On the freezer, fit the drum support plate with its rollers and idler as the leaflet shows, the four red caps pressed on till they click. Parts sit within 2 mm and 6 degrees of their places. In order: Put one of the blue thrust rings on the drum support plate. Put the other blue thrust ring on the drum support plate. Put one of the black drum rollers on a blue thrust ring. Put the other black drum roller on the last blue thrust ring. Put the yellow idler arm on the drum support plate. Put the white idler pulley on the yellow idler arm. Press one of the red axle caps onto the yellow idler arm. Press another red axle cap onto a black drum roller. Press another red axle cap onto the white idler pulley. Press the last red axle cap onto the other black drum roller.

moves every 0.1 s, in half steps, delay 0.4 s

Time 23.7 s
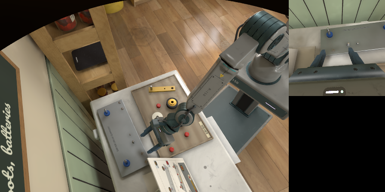C559 R488711313433570475465500594068e578608363

R577508559498514505500
R573508555498512505500
R564508548500510504500
R551506540499508503500
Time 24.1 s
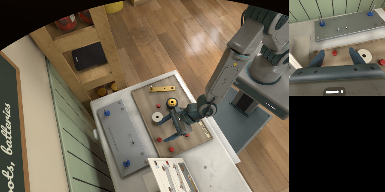C559 R506712326427566480474500597074e582600372

R537504529
R526504519500502500500
R513502509
hold
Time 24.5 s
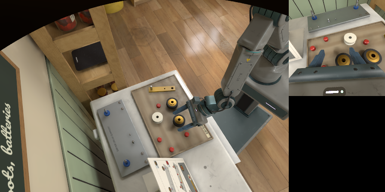C559 R523714338423562486482500598074e586596375

hold
hold
hold
hold
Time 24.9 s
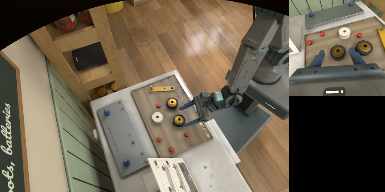C559 R529714343422562488485500599074e588595375

R499502498
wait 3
R491510500
R480522500
R478536501
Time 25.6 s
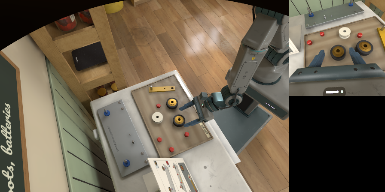C559 R529715342422562488485500599074e587595375

R483542501
R489536500
R494526501
R498512501
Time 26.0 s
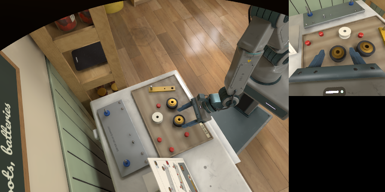C559 R526718342422562488485500599074e585597374

R500504500
hold
R500500500500500500460
R500500500500500500460
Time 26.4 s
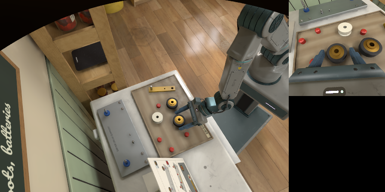C559 R524725342422562488485500599074e577604372

R500500500500500500460
R500500500500500500490
R500500500500500500490
R500500500500500500490
